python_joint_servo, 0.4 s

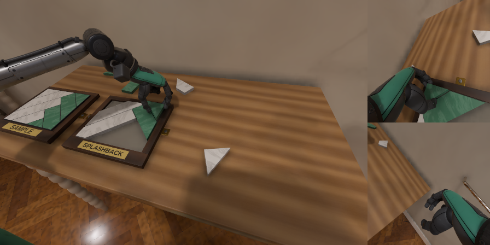R joints 89 82 -49 111 93 -79 9, 499 -335 175, 0 0 -100, 94 35 0, 32, tips 15 24 124, 24 70 126, 6 71 126, -10 40 66, -22 39 60. L joints 99 73 -82 113 93 -62 -5, 508 235 35, -6 7 -100, -71 69 9, 37, tips 15 -21 124, 24 -72 125, 6 -73 125, -10 -42 56, -22 -42 50. Torso joints 170. Base. Head 17 34. Camera 180 26 351, 64 24 -73, 29 -96 -7
right.servo_j([1.550, 1.439, -0.859, 1.938, 1.621, -1.379, 0.153])
right.gripper.move(0.032)
right.move_thumb(0.015, 0.024, 0.124)
right.move_index(0.024, 0.070, 0.126)
right.move_middle(0.006, 0.071, 0.126)
right.move_ring(-0.010, 0.040, 0.066)
right.move_little(-0.022, 0.039, 0.060)
left.servo_j([1.723, 1.277, -1.435, 1.972, 1.622, -1.088, -0.089])
left.gripper.move(0.037)
left.move_thumb(0.015, -0.021, 0.124)
left.move_index(0.024, -0.072, 0.125)
left.move_middle(0.006, -0.073, 0.125)
left.move_ring(-0.010, -0.042, 0.056)
left.move_little(-0.022, -0.042, 0.050)
torso.move(0.170)
base.move(0.000, 0.000, 0.000)
head.move(0.299, 0.602)

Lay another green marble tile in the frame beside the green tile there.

right.move_thumb(0.015, 0.023, 0.124)
right.move_index(0.023, 0.070, 0.126)
right.move_little(-0.021, 0.039, 0.060)
left.servo_j([1.719, 1.276, -1.437, 1.971, 1.618, -1.083, -0.090])
left.gripper.move(0.022)
left.move_thumb(0.016, -0.026, 0.123)
left.move_index(0.023, -0.069, 0.124)
left.move_middle(0.006, -0.070, 0.124)
left.move_ring(-0.011, -0.043, 0.056)
